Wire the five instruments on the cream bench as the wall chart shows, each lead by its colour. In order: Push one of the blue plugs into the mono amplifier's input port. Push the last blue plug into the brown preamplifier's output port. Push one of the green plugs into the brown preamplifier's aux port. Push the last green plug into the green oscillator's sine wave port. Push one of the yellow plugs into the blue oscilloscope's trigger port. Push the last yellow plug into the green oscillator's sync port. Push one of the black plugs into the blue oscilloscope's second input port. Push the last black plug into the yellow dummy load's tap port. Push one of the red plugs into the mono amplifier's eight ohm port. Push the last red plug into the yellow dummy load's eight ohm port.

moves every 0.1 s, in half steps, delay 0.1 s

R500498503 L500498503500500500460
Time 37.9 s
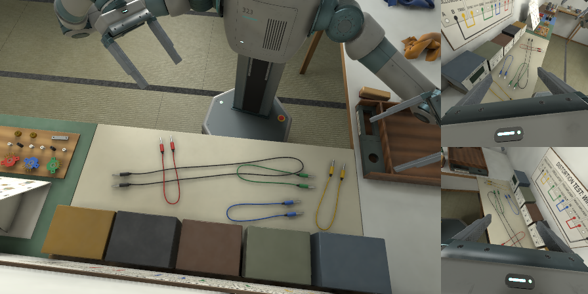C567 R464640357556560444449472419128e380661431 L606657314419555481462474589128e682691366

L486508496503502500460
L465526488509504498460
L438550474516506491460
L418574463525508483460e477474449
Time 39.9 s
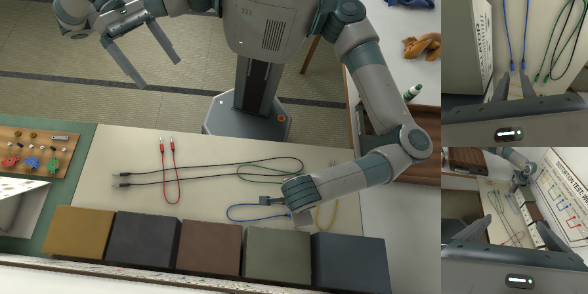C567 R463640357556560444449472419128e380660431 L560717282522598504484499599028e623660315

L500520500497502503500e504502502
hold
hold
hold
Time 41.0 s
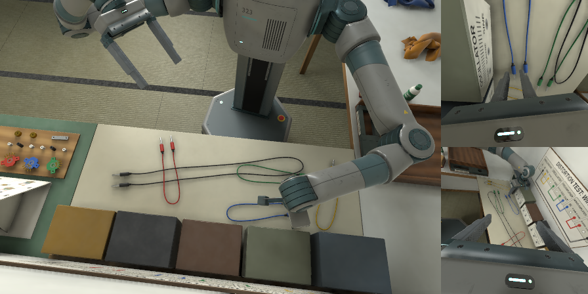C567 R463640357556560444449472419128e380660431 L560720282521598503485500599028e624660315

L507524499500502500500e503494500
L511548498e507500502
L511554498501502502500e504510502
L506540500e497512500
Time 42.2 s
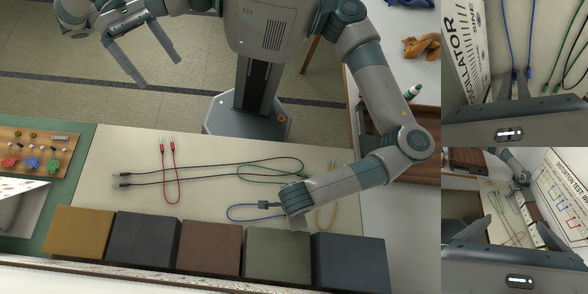C567 R463640357556560444449472419128e380661431 L561730282520598503486499599013e625661316

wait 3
L501474502500504500500
L500448503500512500500
Re502502496 L491412505500524500500e495434494
L482388510500534500500e488404495
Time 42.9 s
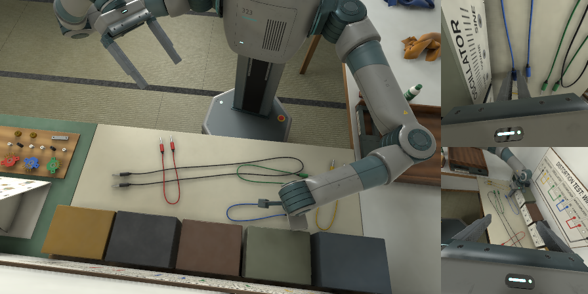C567 R463640357556560444449472419128e380661431 L561722282520598502493500600013e625656315

L463378516500544500500e473392494
L445386522500550500500e459396496
L420406530500556500500e441410496
L402426537500560500500e424430495
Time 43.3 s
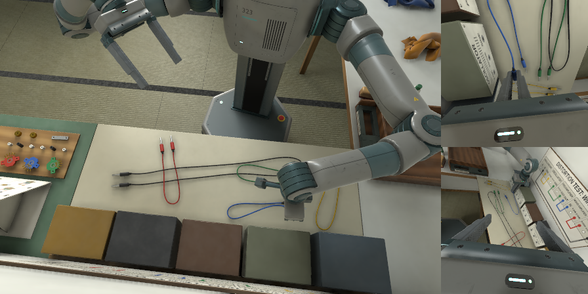C567 R463640357556560444449472419128e380661431 L554704285520598496519500598013e619637314

L388444542500564500500
L384456543500568500500
L378468543501570502500
L376478544501572502500
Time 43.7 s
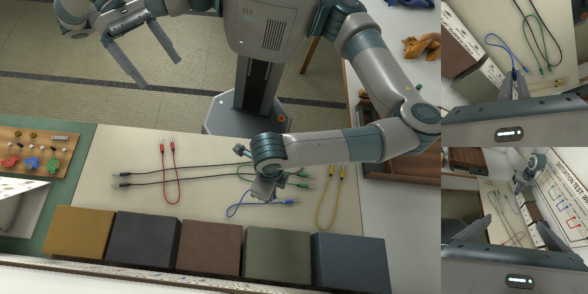C567 R463640357556560444449472419128e380661430 L533694292518598488556500583013e603630314

L375490542501570502500
L375502540498570501500
L376516537498568501500
L376526534500566503500
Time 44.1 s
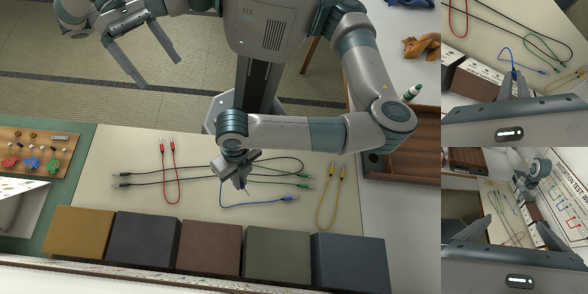C567 R463640357556560444449472419128e380661430 L510693299511598483586499550013e586630314

L377538530500562503500
L381548524500558503500
L385560520498554501500
L388568515498548501500
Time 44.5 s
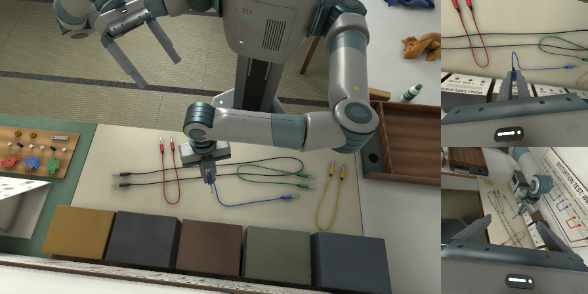C567 R463640357556560444449472419128e380661430 L487701304503598480599500514013e569636317

L395576507498538501500
L404578499500528503500
L429568488500516503500
L453552480
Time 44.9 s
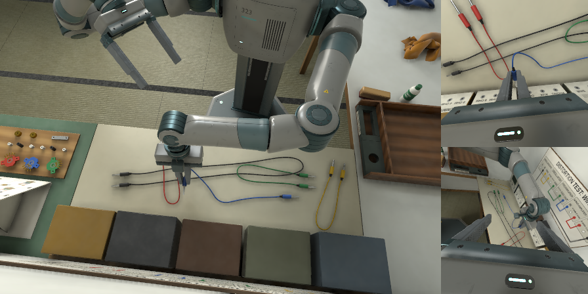C567 R463640357556560444449472419128e380660430 L468714305499598480600499491013e553645322

L478534474
L492522478498500501500
L498510486
hold
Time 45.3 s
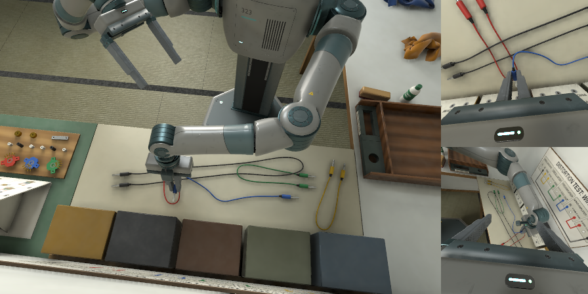C567 R463640357556560444449472419128e380660430 L463721301498598480599500489013e550649323

hold
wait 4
L504496502
hold
hold
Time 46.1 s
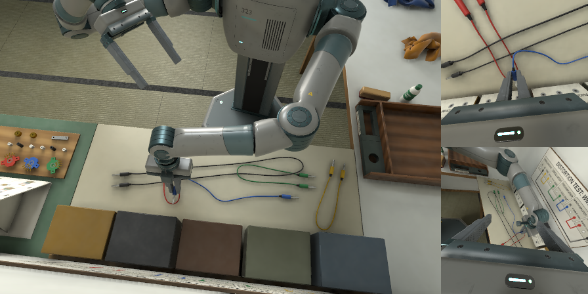C567 R463640357556560444449472419128e380660430 L463721300498598480599500489013e550649323

hold
L497498466
L492498433497500500500
L491500428
L495500446
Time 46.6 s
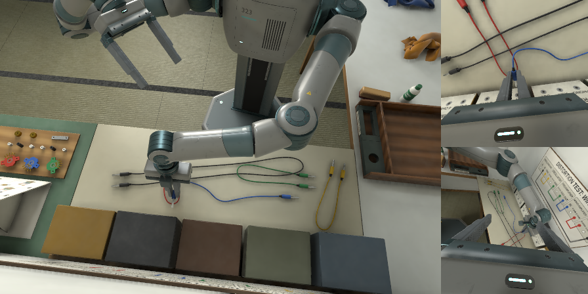C567 R463640357556560444449472419128e380660430 L462721293498598480599500489013e547649325

L498498464
L499496469
L501496467
L498498464496500501500
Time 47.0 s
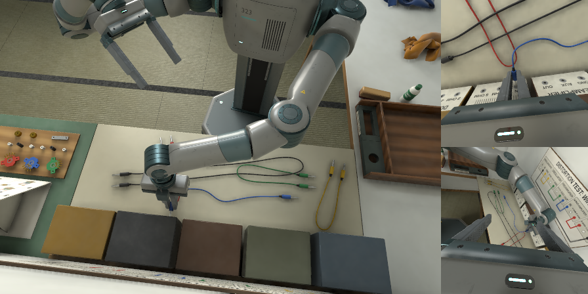C567 R463640357556560444449472419128e380660430 L461721285498598479599500489013e544650326

L498496464
L500496463493500501500
L500496463
L499498459
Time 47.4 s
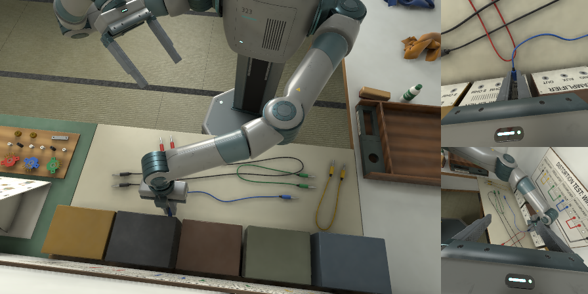C567 R463640358556560443449471419128e380661430 L461721281498598480599499489013e540651329

hold
hold
L501496489494500502500
L503498497498500501515
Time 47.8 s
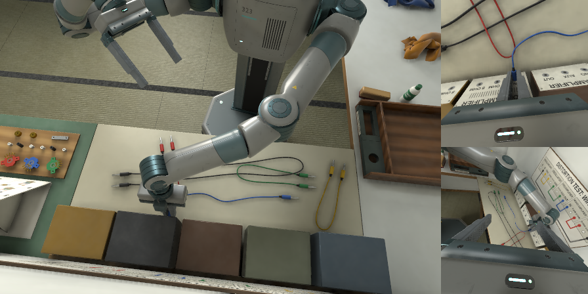C567 R463640357556560444449471419128e380661430 L461721280499598480599499489013e539651330

L503496500
hold
L502496506
hold
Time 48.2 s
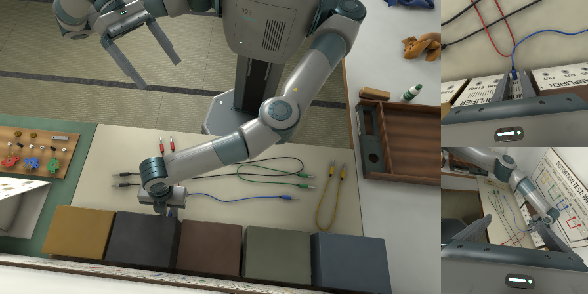C567 R463640356556560444449472419128e380660430 L460721279498598480599499489028e540650329

hold
hold
hold
hold
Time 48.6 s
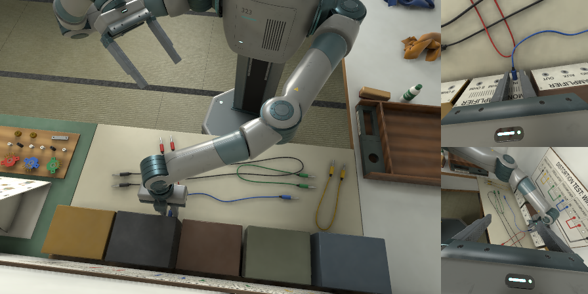C567 R463640357556560444449472419128e380660430 L461721280498598479599499489028e540650329

hold
R523514490501498502460 L505486506501498502500
R546532476501496502460 L511472509504494505500
R572554458505492503460 L525452513507486508500
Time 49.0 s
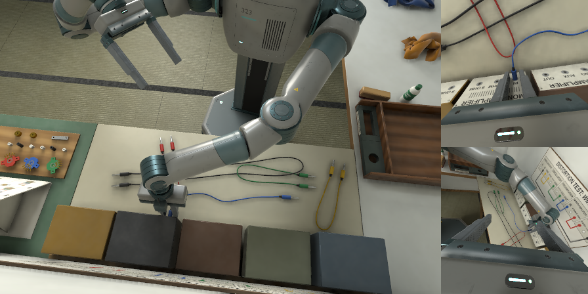C567 R465641356557561444450472418102e381662427 L461720280498598479599500490028e541649328

R589570447508490503460 L544442517511476512500
R600578442510488505460 L570434519513466518500
R605580441511486506480 L592434521515458524500
R605580441511484506500 L615438519518448530500
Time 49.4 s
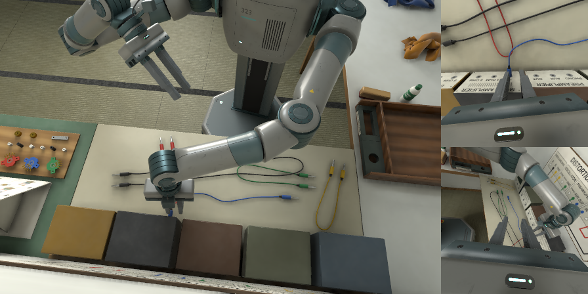C567 R480654346559565451456475414028e389668408 L469710283493598484599509506028e559644319

R602580440514482507500 L631442519520442533500
R600582442514482507500 L641448515522436534500
R600580442514482507500 L645454514522434534500
R601580439512482505500 L648458509522432531500
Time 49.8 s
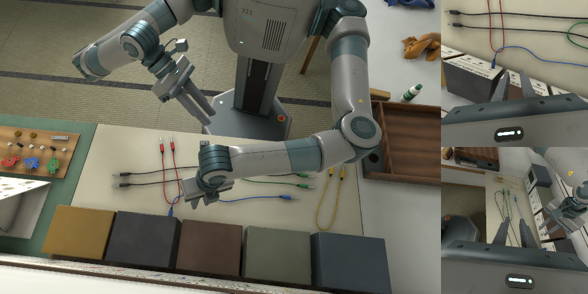C567 R499669335561571464467481407028e402675390 L492700285477597490587525542028e595644312

R599578437512484505500 L650462508522432528500
R601578436511486504500 L649464503524432527500
R601576436511486504500 L646468500525432529500
R601574433511488501500 L645470496525432529500e664514551
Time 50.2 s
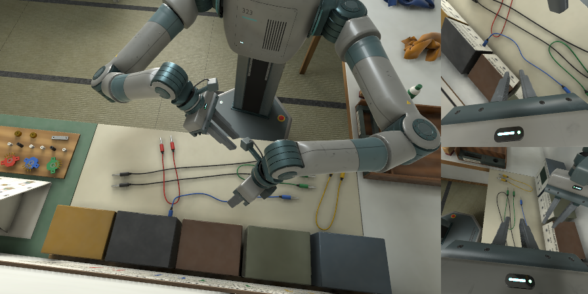C567 R517684323562575477478489403028e418681376 L518694286464593489556531577028e628646316

R600572432510490499500 L642470490526434530500
R600572432510490499500 L641470486526436530500
R598574433507492499500 L639470480526436533500
R597578434507492499500 L639472474522436534500
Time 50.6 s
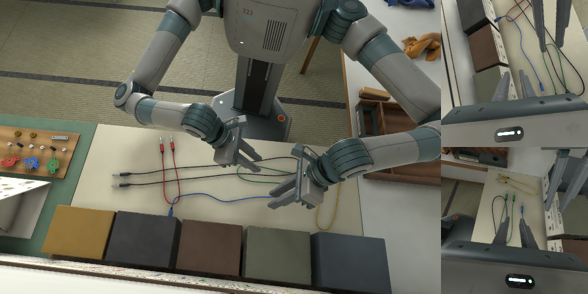C567 R536698310563577488485496401028e437686365 L544688284452586485513524596028e656649329

R591580440504494499500 L638472470519436537500
R576576453504496499500 L637472466513438536500
R556568467 L637472460509438537500e606504609
R534552481 L638472457505442536500e593500610
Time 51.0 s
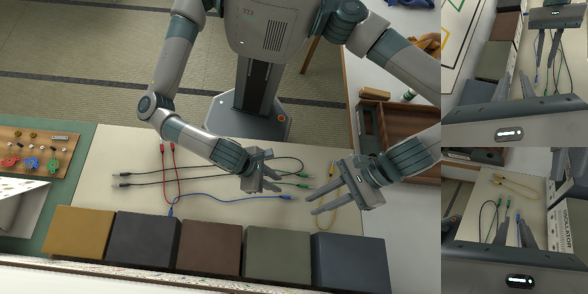C567 R552712300564577494490501401028e452690360 L570684277441576473470511595028e679652348

R518532490 L636472456499444533500e580498608
R506516498 L638474454495448528500e567494598
L632476454493452525500
L613480460492462518500
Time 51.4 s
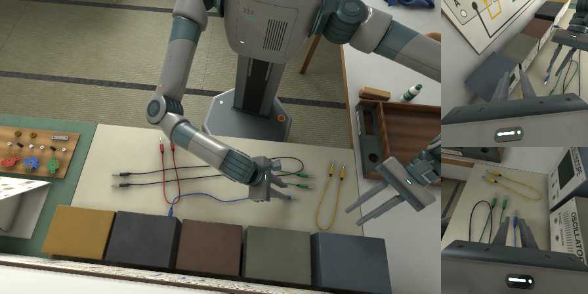C567 R555719298564577493489500401028e455692361 L595679269440563451438501579028e692651367

L584484469494474511500
L548490482495486504500
hold
R498498501
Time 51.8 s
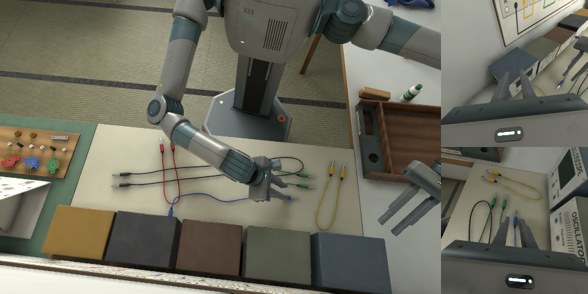C567 R555719298564577493489500401028e454692361 L609677263444557440427499568028e695650373

hold
hold
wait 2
R498494504 L495496504
L493496504
